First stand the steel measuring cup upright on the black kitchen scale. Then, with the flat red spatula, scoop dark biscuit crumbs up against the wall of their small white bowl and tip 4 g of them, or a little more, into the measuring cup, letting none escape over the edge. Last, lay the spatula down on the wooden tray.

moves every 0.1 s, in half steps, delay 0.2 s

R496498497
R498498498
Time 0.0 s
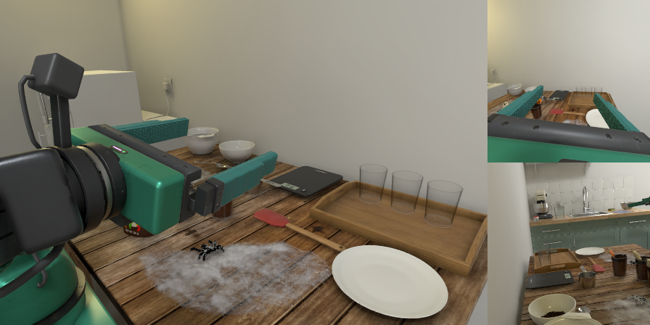C520 R493529343553507585582521447128e368479270

R500496500498500500500
R502496500496500499500
R506496501494498499500
R509494504492498500500
R511492508488498500500
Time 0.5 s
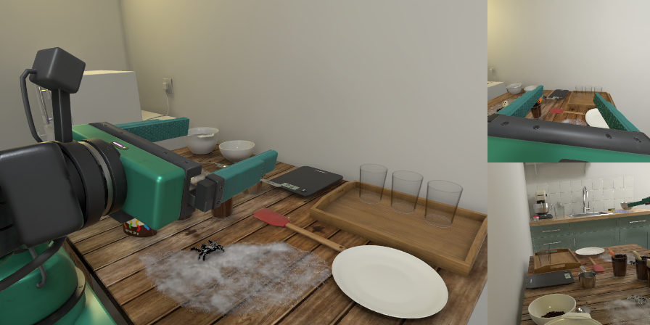C520 R493528344553509585582520447128e368478271

R512492513484498499500
R516492513482498500500
R521488518482496500500e545458531
R522486523480496500500e546458534
R526486525478494500500
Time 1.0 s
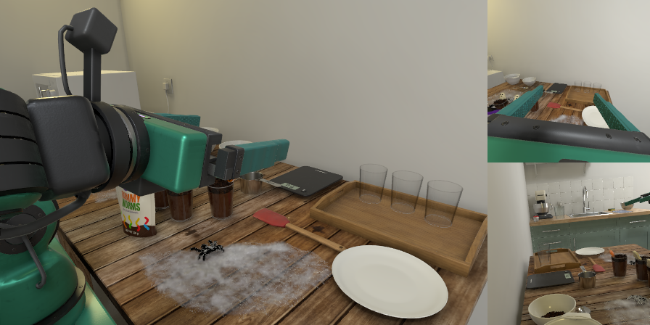C520 R497527347551521584583513446128e372470278

R526488534474494499500
R530488536474494499500
R530488545472494499500
R533488551472492499500
R535490562471492500500
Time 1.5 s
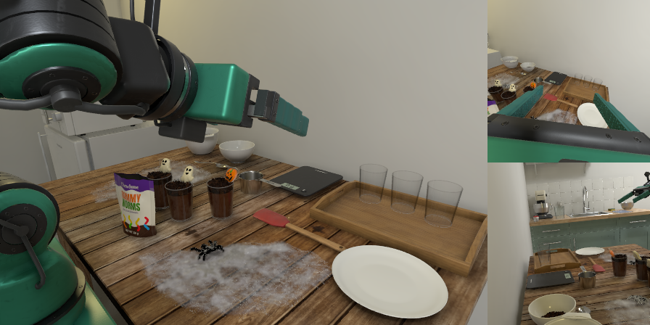C520 R505524355546538580586501449128e379460290

R534494568471490500500e574450588
R534498578469490500500e578452601
R532504584472488499500e579456605
R531510592471488500500e582462610
R528516597473488501500e583468614
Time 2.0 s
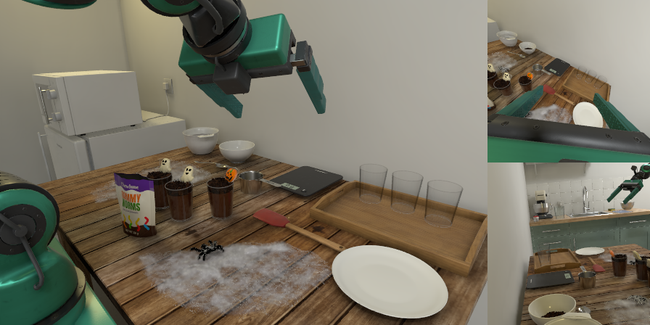C520 R514523373540559570590488459128e390448309

R526522607473486501500e585474625
R521530610475486501500e587480629
R516540615475486503500
R511548618477484504500
R506554615481484504500
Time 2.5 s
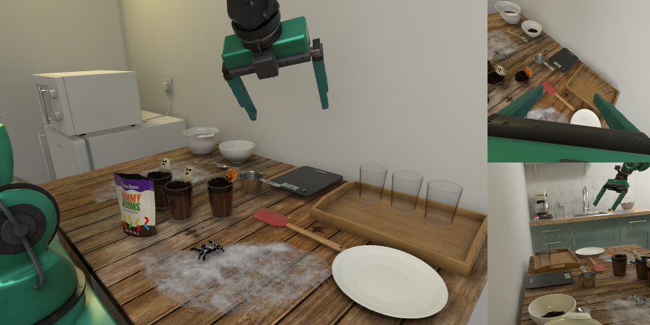C520 R521530400530575558595482474128e404442332

R500560616481484504500e582512630
R492564613483486505500e578518621
R489568610485486505500e577526615
R483570607487486506500e576530613
R478572602489486506500e573536606
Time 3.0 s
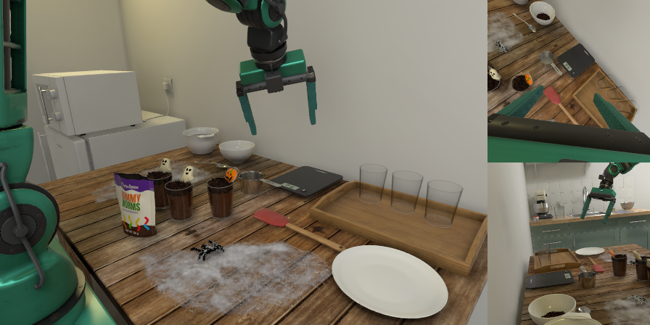C520 R522545430519586547598483491128e420443357

R473572597490486508500e570540599
R470570588492488509500e566542590
R468568581492490509500e563544586
R467564575495490507500e558544579
R464558566495490507500e553544572
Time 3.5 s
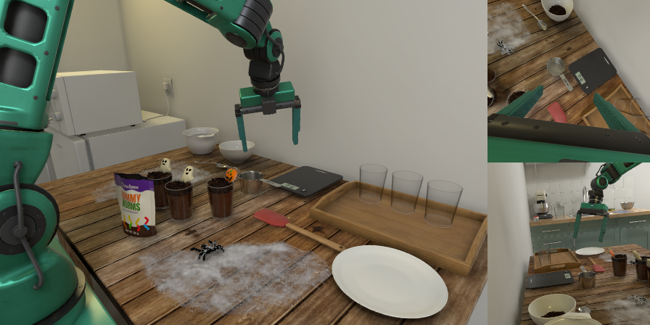C520 R515565456507592539599490505128e432449378

R466554559496492507500e550544565
R468548551497492505500e547542560
R471540541499494506500e543540551
R475532534499496504500e538536546
R480526527499496504500e535534541
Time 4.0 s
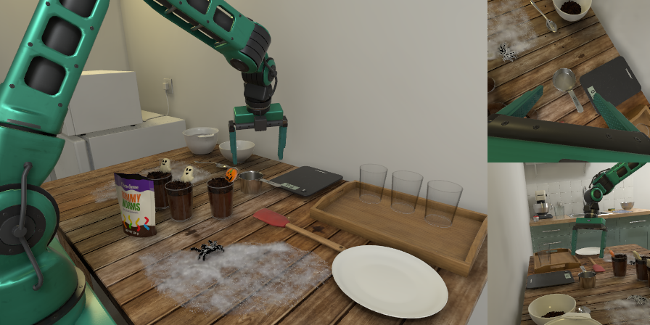C520 R507579472498594535599497513128e440456390

R482518519e532530535
R487510512500498502500
R493502505
hold
R498498498
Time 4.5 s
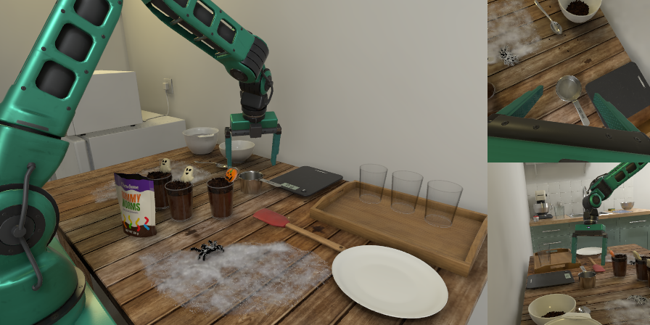C520 R503585477495594534599500515128e443459395

hold
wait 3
R496496497
hold
R496496497
hold
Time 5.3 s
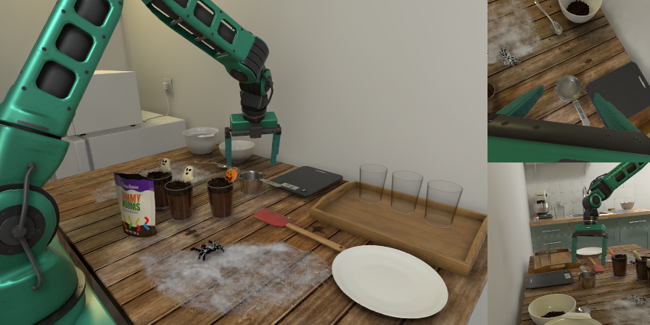C520 R503585477495594534599500515128e443459395

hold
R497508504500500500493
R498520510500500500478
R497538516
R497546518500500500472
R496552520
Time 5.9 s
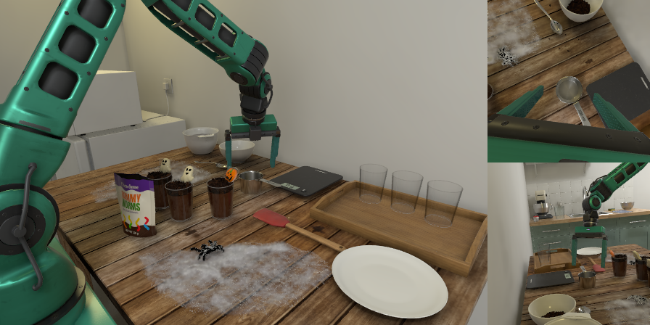C520 R503588479495594534599500515110e444460396

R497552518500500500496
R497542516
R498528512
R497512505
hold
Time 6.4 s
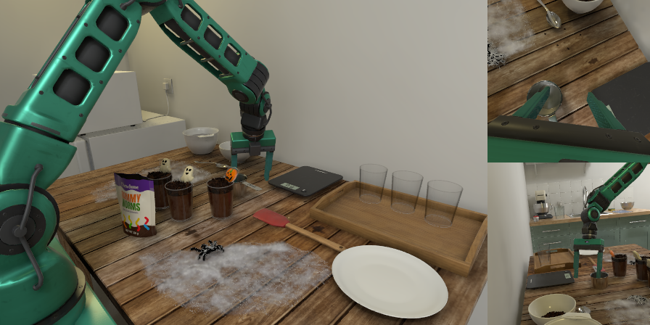C520 R502601483494594533599501515094e448467404

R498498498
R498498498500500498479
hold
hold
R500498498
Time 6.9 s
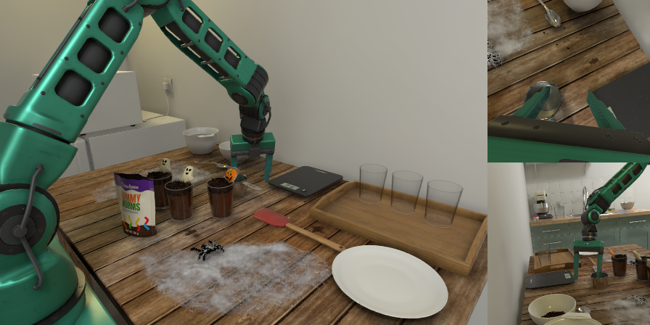C520 R502602484495594534599500515094e449467405

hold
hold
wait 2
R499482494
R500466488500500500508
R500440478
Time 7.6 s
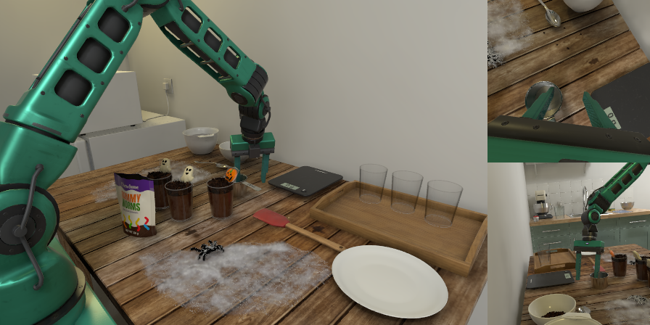C520 R502602484495594534599500515073e449467405

R491430472500500500533
R463442468
R437468469500500500516e469482490
R436486475
R452494482
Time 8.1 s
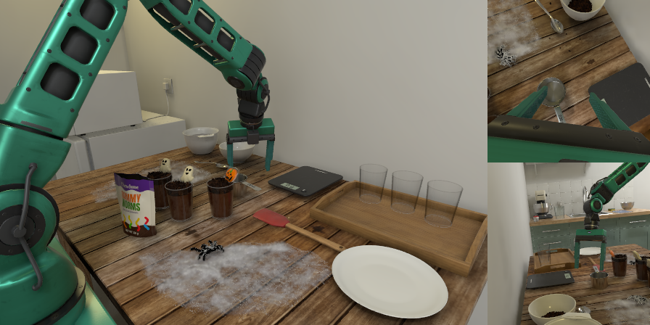C520 R500589478495594534599500515106e443460396

R473498491
hold
hold
hold
R499512504500500502493
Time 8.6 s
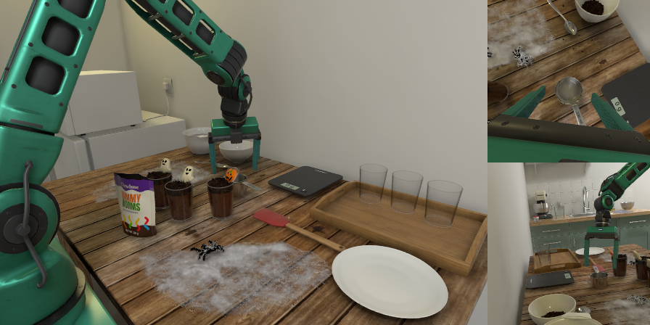C520 R490588475495594534599499515116e436456392

R498528510500500500483
R497548516
R494552519500500500478
R498552518
R497538514
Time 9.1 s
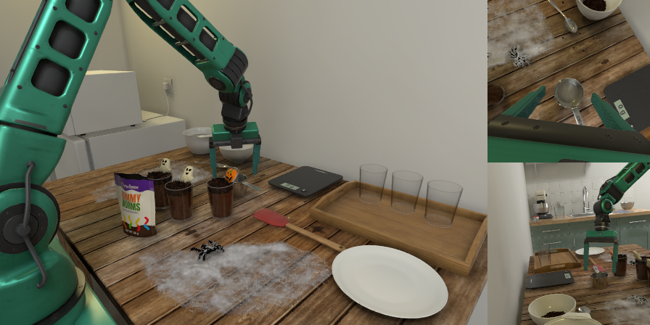C520 R490593477495594534599500515104e438458396

R497518505
hold
R498498498
R498498500500500498479
hold
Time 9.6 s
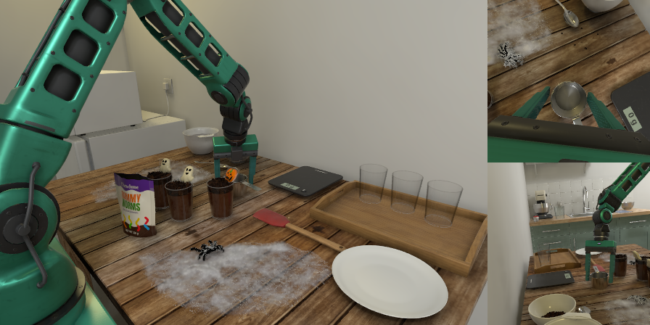C520 R489602480494594534599500515094e442462402

R498496500500500500500
hold
hold
hold
R498498498500500500494
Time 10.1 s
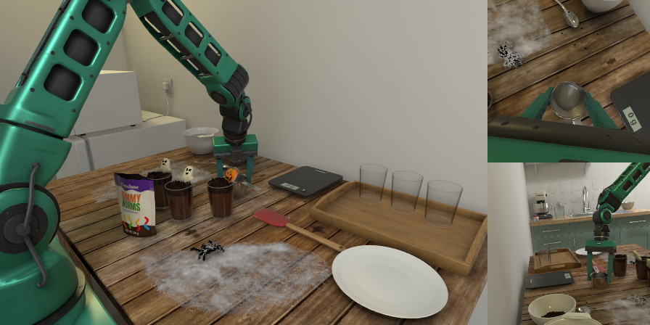C520 R489602480495594533599500515078e441462402

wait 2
R500482498
R504464501
R518438503
R533426507
R563436510
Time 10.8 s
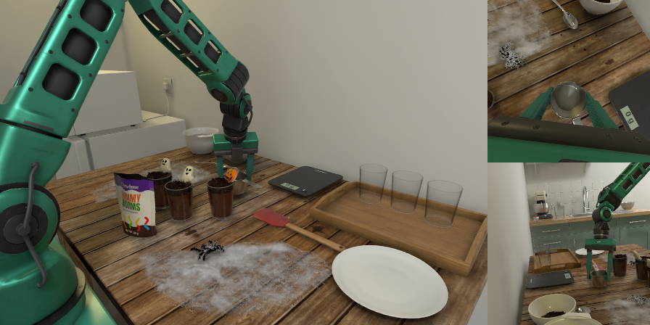C520 R490599480495594534599500515078e441461400

R586466517
R600488520e579562544
R606494521e585570545
R604500521
R604500521
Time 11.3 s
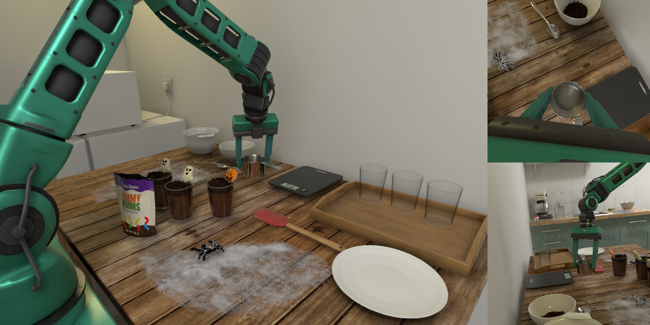C520 R507587484494594533599501515078e448464400

R604498521
R606498521
R604500522
R600502522
R583516514
